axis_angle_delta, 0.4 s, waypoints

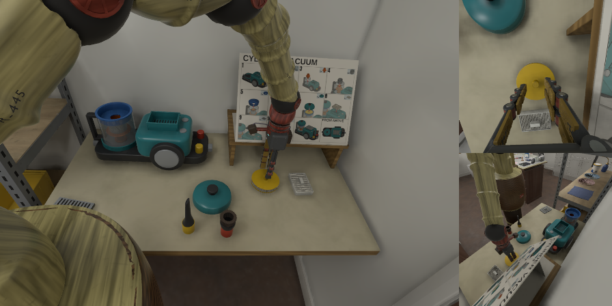R 494 -531 74, -1 1 -100, 99 -16 -1, 40. Camera -117 -231 703, 73 -18 -65, -18 -98 8

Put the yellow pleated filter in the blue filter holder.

position: 0.1 -0.1 -2.8; gripper: 0.0
